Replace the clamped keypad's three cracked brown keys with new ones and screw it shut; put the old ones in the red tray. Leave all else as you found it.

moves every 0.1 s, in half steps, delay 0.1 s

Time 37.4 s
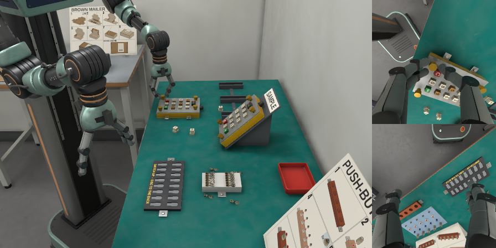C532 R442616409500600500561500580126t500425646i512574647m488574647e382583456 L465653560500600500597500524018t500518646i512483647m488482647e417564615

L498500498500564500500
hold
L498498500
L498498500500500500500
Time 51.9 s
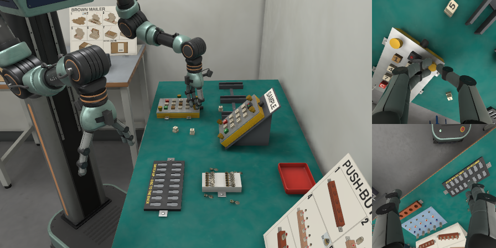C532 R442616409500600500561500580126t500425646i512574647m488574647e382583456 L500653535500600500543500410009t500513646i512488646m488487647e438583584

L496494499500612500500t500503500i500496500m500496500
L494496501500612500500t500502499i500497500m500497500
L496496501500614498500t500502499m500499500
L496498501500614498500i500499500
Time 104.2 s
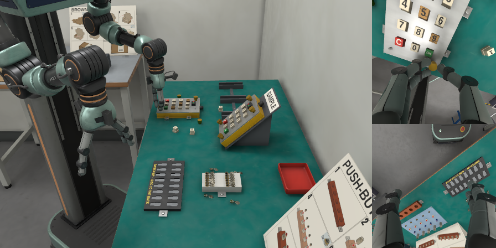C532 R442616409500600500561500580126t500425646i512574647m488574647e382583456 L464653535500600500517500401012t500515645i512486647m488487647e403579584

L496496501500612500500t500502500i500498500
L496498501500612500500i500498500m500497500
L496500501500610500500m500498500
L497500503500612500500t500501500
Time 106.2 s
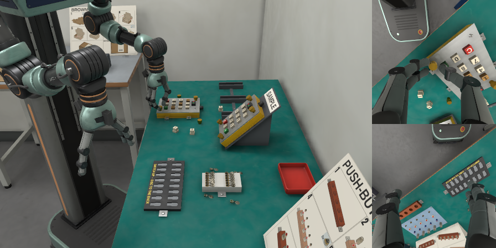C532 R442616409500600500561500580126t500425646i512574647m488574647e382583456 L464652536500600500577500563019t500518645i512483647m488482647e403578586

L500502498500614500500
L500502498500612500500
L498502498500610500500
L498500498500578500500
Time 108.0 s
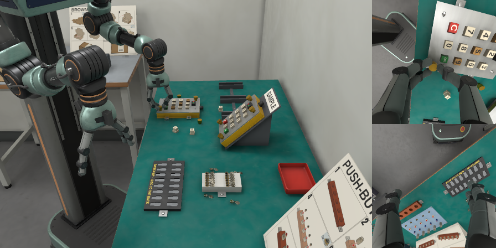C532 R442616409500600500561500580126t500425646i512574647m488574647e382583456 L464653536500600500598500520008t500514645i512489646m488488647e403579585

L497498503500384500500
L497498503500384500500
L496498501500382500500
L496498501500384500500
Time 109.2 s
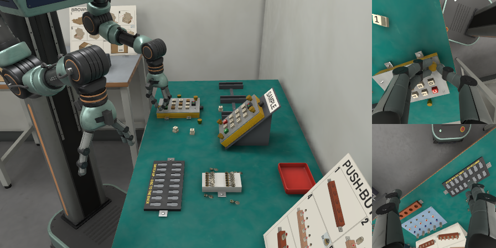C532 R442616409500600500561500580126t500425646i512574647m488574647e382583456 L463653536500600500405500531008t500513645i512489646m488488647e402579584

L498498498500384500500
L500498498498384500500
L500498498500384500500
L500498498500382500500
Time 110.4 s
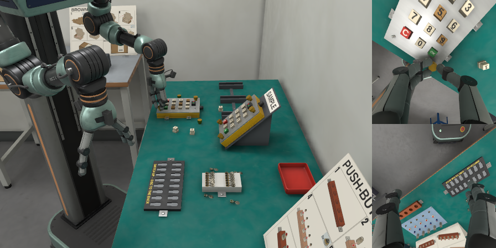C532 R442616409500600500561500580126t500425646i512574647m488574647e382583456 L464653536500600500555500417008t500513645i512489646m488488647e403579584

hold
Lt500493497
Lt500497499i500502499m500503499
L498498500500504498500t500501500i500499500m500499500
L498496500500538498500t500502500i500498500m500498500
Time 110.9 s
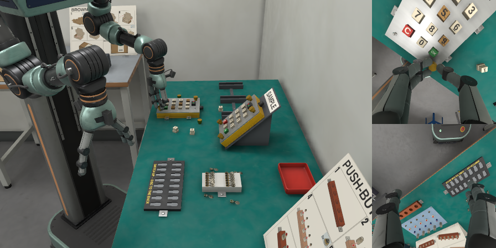C532 R442616409500600500561500580126t500425646i512574647m488574647e382583456 L464653536500600500558500418008t500514645i512489646m488488647e403579584

L498496498500580500500t500503500i500497500m500497500
L496496499500604500500t500504500i500497500m500496500
L496496501500610500500t500502500i500497500
L497496503500612500500
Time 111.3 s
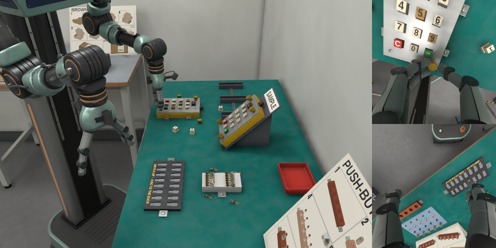C532 R442616409500600500561500580126t500425646i512574647m488574647e382583456 L464653535500600500512500401015t500517645i512485647m488485647e402579584

L497498503500610500500m500498500
L496500501500608500500i500499500
L496500501500610500500t500501500
L497498503500610500500
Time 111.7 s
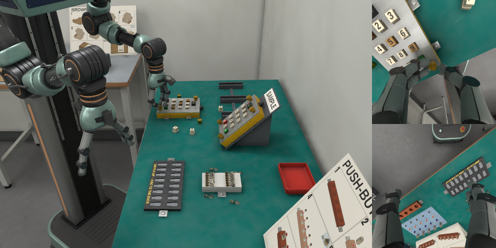C532 R442616409500600500561500580126t500425646i512574647m488574647e382583456 L463652535500600500435500424018t500518645i512483647m488482647e402579584

L498498502500610500500
L498498502500612498500
L498498502500612498500
L499498504500608500500
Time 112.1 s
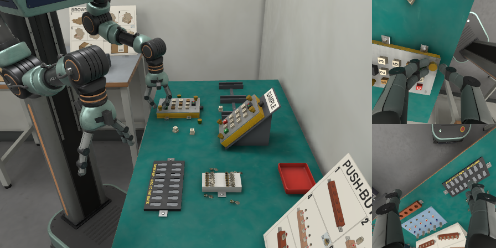C532 R442616409500600500561500580126t500425646i512574647m488574647e382583456 L463652536500600500400500497019t500519645i512483647m488482647e402578584

L499498504500610500500
L498500502500608500500
L500500502500610500500
L500498502500610500500
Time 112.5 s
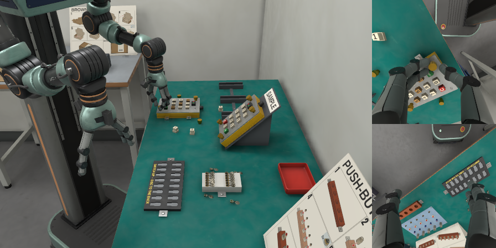C532 R442616409500600500561500580126t500425646i512574647m488574647e382583456 L463652536500600500430500571019t500519645i512483647m488482647e402578585

L500498502500608500500
L500498500500610500500
L500498500500610500500
L500498500500610498500
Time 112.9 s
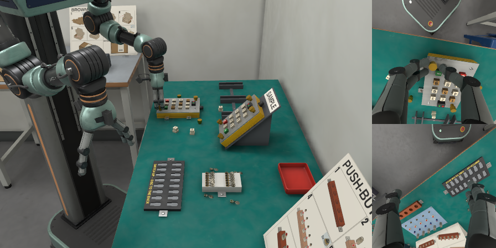C532 R442616409500600500561500580126t500425646i512574647m488574647e382583456 L463652536500600500504500600019t500519645i512483647m488482647e403578586

L500500500500612498500
L500500500502608500500
L500502500502610500500
L500502500500610500500
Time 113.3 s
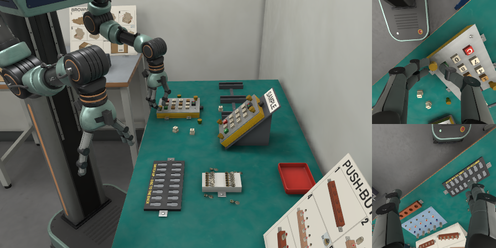C532 R442616409500600500561500580126t500425646i512574647m488574647e382583456 L464652536500600500576500564019t500519645i512483647m488482647e403579585

L500502498500608500500
L500500498500572500500
L498500500500532500500
hold
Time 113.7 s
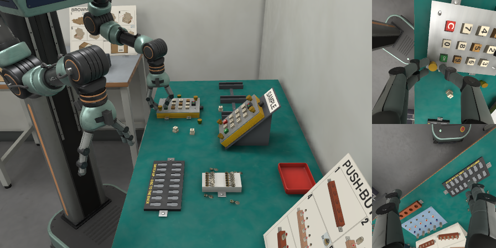C532 R442616409500600500561500580126t500425646i512574647m488574647e382583456 L464653536500600500600500499019t500519645i512483647m488482647e403579585

hold
Lt500498500i500503500m500504499
L498498500500498500500t500495500i500506500m500506499
hold
L498498500500496500500t500495500i500506500m500505500
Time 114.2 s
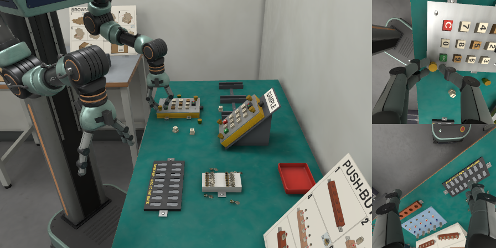C532 R442616409500600500561500580126t500425646i512574647m488574647e382583456 L464653536500600500600500496015t500517645i512485647m488485647e403579585

L498498500500492500500t500499500i500506500m500505500
L498498500500484500500t500498499i500502499m500501500
L498498502500448498500t500495498i500504498m500503499
L498500502500408498500t500491496i500505497m500504497
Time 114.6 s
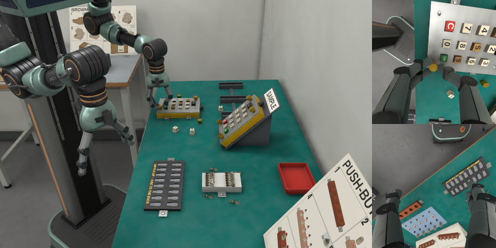C532 R442616409500600500561500580126t500425646i512574647m488574647e382583456 L464653536500600500600500507010t500515646i512489647m488488647e403579585

L498498502500390500500t500493498i500504498m500504498
L498498502498386500500t500493497i500504498m500505497
L497498503500388500500t500493497i500505498m500506498
L496498501500388500500t500493497
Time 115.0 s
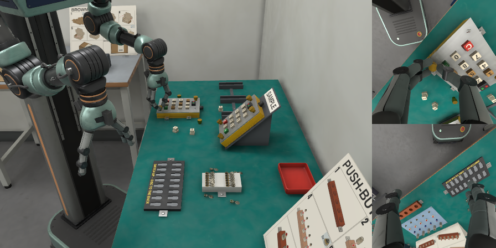C532 R442616409500600500561500580126t500425646i512574647m488574647e382583456 L464653536500600500571500570008t500513645i512489647m488487646e403579585

L496498501500388500500
L496498501500386500500
L496498499500388500500
L496498499500390500500
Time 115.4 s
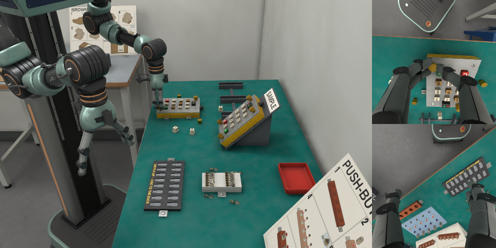C532 R442616409500600500561500580126t500425646i512574647m488574647e382583456 L463653537500600500494500600008t500513645i512489647m488487646e403578585

L496498499500388498500
L498498498500386498500
L498498498498386500500
L498498498498386500500
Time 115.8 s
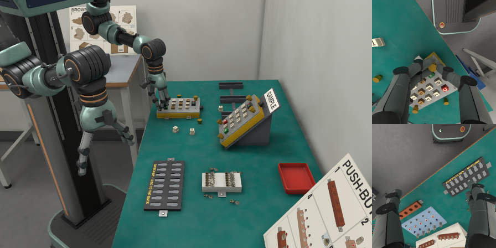C532 R442616409500600500561500580126t500425646i512574647m488574647e382583456 L463653536500600500422500563008t500513645i512489647m488487646e402578584

L498498498500388500500
L500498498500388500500
L500498498500386500500
L500498498500388500500
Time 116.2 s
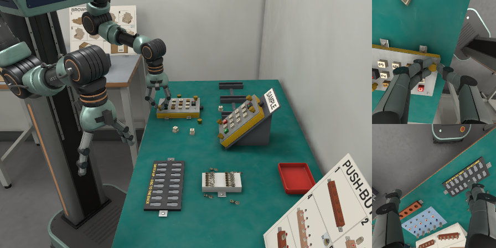C532 R442616409500600500561500580126t500425646i512574647m488574647e382583456 L463653536500600500401500484008t500513645i512489647m488487646e402579584

L500498500500386500500
L500498500500388500500
L500496500500388500500
L500496500500388500500
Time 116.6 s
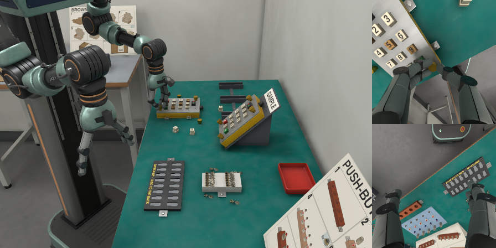C532 R442616409500600500561500580126t500425646i512574647m488574647e382583456 L463653535500600500447500415008t500513645i512489647m488488646e402579584

L500496502500388498500
L500496502500388498500m500507497
L500496502500390500500
L500498502500426500500
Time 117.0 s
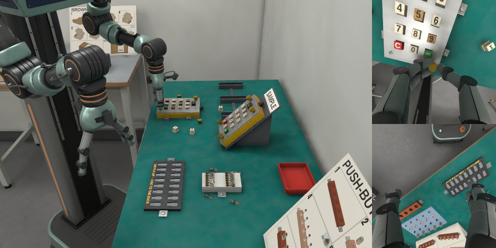C532 R442616409500600500561500580126t500425646i512574647m488574647e382583456 L464652535500600500528500404008t500513645i512489647m488488646e402579584

L498498500500470500500
hold
L498498500
hold
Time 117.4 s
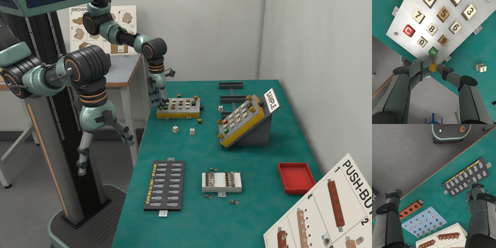C532 R442616409500600500561500580126t500425646i512574647m488574647e382583456 L464652535500600500558500419008t500513645i512489647m488488646e403579584

L500490500500504500500
L502478498500510500500
L507478492500526500500
L511488487500544500500
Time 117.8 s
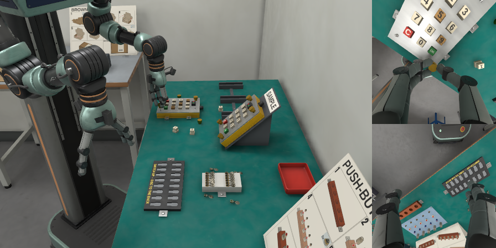C532 R442616409500600500561500580126t500425646i512574647m488574647e382583456 L464649535500600500553500415008t500513645i512489647m488488646e403579584

L518496480500566500500
L525498472500584500500
L528498467500596500500
L528498467500600500500
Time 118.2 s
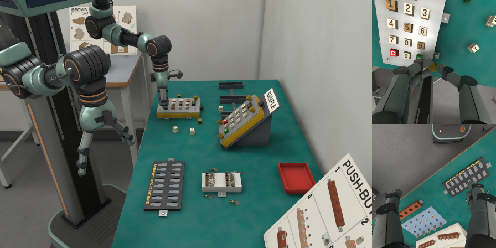C532 R442616409500600500561500580126t500425646i512574647m488574647e382583456 L469649530500600500502500400008t500513645i512489647m488488646e406581580

L530498469500600500500
L530498469500604500500
L526504472500604498500
L521510475500604498500
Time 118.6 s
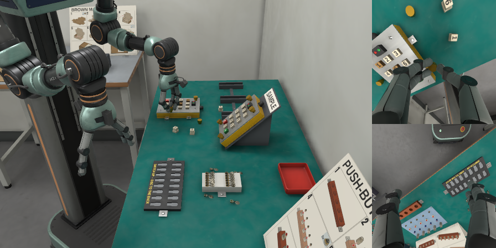C532 R442616409500600500561500580126t500425646i512574647m488574647e382583456 L477649522500600500425500434008t500513645i512489647m488488646e413585570

L513522485500600500500
L507534492500598500500
L502538500500586500500
L498532502500568500500
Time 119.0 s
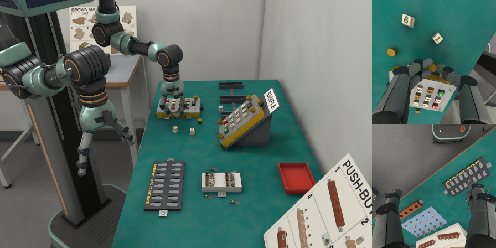C532 R442616409500600500561500580126t500425646i512574647m488574647e382583456 L479656520500600500400500498008t500513645i512489647m488488646e416586567

L498526502500544500500
L498520502500524498500
L498512502500510498500
L496504501500504500500
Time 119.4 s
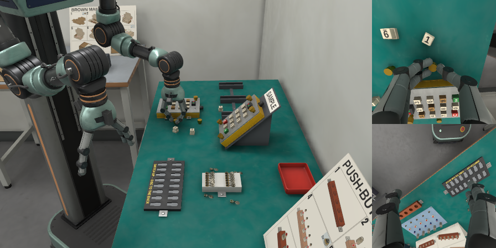C532 R442616409500600500561500580126t500425646i512574647m488574647e382583456 L479661520501600500402501520008t500513645i512489647m488488646e416586567

L498498500
hold
Lt500494498m500506498
Lt500498499i500502499m500502499
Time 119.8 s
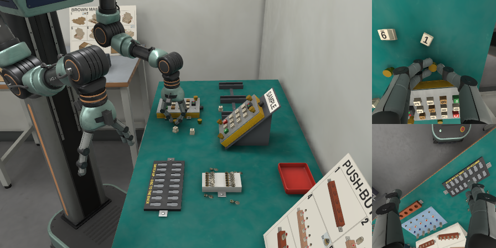C532 R442616409500600500561500580126t500425646i512574647m488574647e382583456 L479661520500600500402500521008t500513645i512489647m488488646e416586567

Lt500501500i500499500m500499500
Lt500502500i500498500m500498500
Lt500503500i500497500m500497500
Lt500504500i500496500m500496500
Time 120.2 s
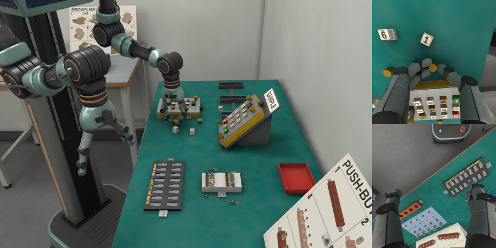C532 R442616409500600500561500580126t500425646i512574647m488574647e382583456 L479661520500600500402500521011t500515645i512488647m488486646e416586567

Li500496500m500496500
Li500495500m500498500
Lm500499500
L498496500m500499500
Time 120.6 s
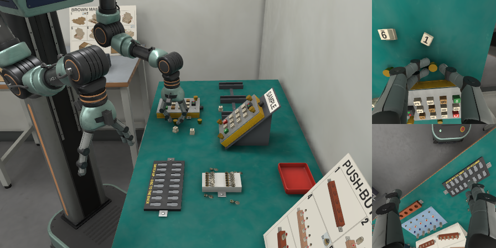C532 R442616409500600500561500580126t500425646i512574647m488574647e382583456 L479661520500600500402500521019t500519645i512483647m488483646e416586567

L498492500
L498484500t500501500
L498478500
L498468502500506500500
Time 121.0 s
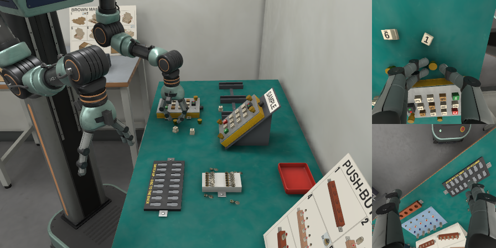C532 R442616409500600500561500580126t500425646i512574647m488574647e382583456 L479659520500600500402500521020t500519645i512481647m488482646e416586567

L498458502500514500500
L504458507500530500500
L510468516500550500500
L516482527500574500500
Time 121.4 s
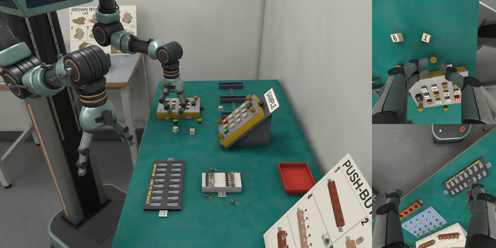C532 R442616409500600500561500580126t500425646i512574647m488574647e382583456 L479651521501600500407500537021t500520645i512481647m488482646e416586569

L520492536500594500500
L524498542500606500500
L524498542500610500500
L524498542500612502500
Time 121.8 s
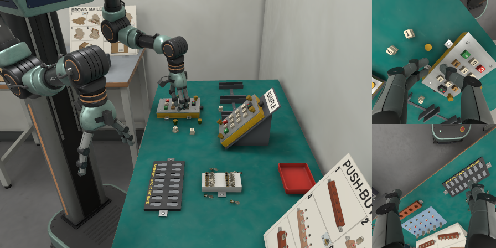C532 R442616409500600500561500580126t500425646i512574647m488574647e382583456 L484649529501600500454500589021t500520645i512481647m488482646e421585578

L526498543500616500500
L526498541500614500500
L524498542500612500500
L526498541500614498500
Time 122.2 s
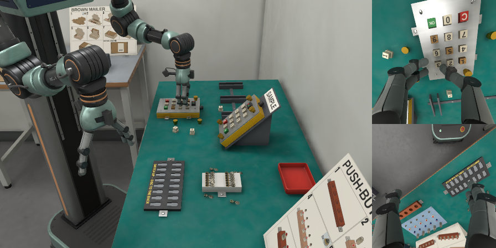C532 R442616409500600500561500580126t500425646i512574647m488574647e382583456 L490649538500600500536500593021t500520645i512481647m488482646e430582589

L524500544500614498500
L524500542502612500500
L524498542502612500500
L523496538500608500500
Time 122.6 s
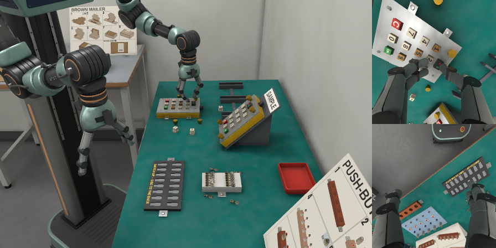C532 R442616409500600500561500580126t500425646i512574647m488574647e382583456 L496649547500600500594500534021t500520645i512481647m488482646e437576599

L521498538500604500500
L518500533500588500500
L513504524500564500500
L507514513500538500500
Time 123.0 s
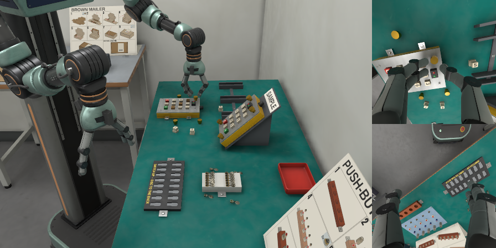C532 R442616409500600500561500580126t500425646i512574647m488574647e382583456 L501650555500600500592500461021t500520645i512481647m488482646e443570606

L501522506500518498500
L497518503
hold
hold
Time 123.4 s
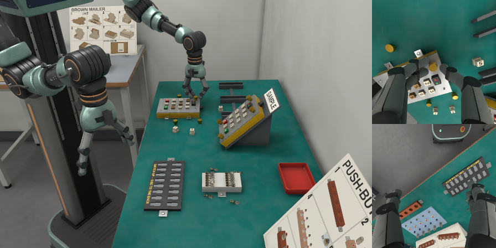C532 R442616409500600500561500580126t500425646i512574647m488574647e382583456 L501654556500600500588500453021t500520645i512481647m488482646e443571605

L498498498t500498500i500503500m500502500
Lt500495500i500505500m500504500
L498498498500498500500i500505500m500504500
L498498500500496500500t500495500i500505500m500504500
L498498500500492500500t500495500i500505500m500504500
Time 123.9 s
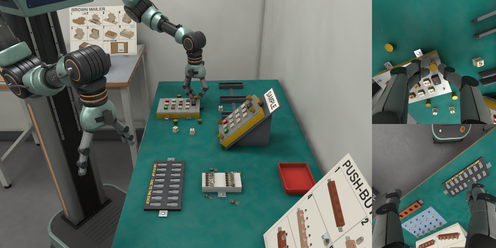C532 R442616409500600500561500580126t500425646i512574647m488574647e382583456 L501654556500600500589500454013t500516645i512486647m488485646e442571605

L498498500500482500500t500501500i500505500m500504500
L498498500500446500500t500501500i500505500m500499500
L498498502500406500500t500496498i500503499m500502499
L498498502500388500500t500491497i500504498m500505498
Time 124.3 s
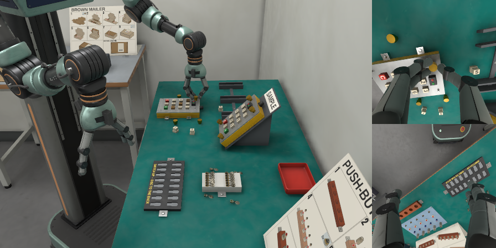C532 R442616409500600500561500580126t500425646i512574647m488574647e382583456 L501654556500600500598500482011t500516646i512490647m488486647e443571605

L498498500500384500500t500488496i500506497m500509497
L496496499500386500500i500506497m500510496
L496496499500390498500m500511496
L496496499500390498500i500506497
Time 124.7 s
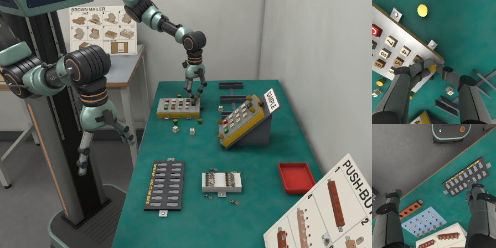C532 R442616409500600500561500580126t500425646i512574647m488574647e382583456 L501654557500600500578500563007t500512645i512491646m488486647e443571605

L498496498500390500500
L498496498500388500500t500490496
L498496498500388500500
L498496498500386498500
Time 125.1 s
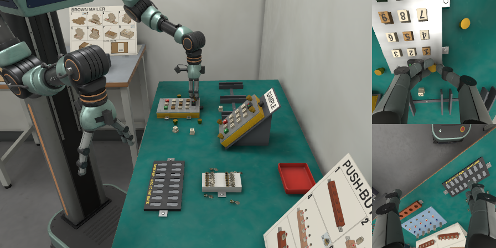C532 R442616409500600500561500580126t500425646i512574647m488574647e382583456 L500654557500600500506500600006t500512645i512491646m488486647e442571605

L498496498500384498500
L500496498500384500500
L500496500500382500500
L500496500500386500500
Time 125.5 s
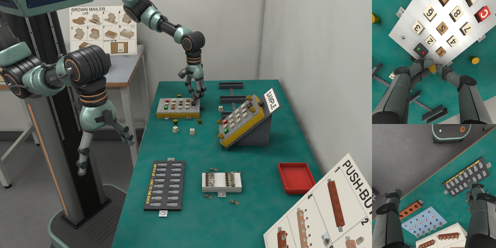C532 R442616409500600500561500579126t500425646i512574647m488574647e382583456 L500654556500600500428500570006t500512645i512491646m488486646e442571605

L500498500500382498500
L500498500500382498500
L498496500500384500500
L500496502500384500500
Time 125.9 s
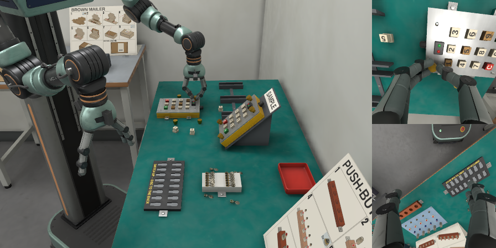C532 R442616409500600500561500579126t500425646i512574647m488574647e382583456 L500654555500600500401500489006t500512645i512492646m488487646e442571605

L500498502500384500500
L498496502500382500500
L498496502500382500500
L498498502500382500500
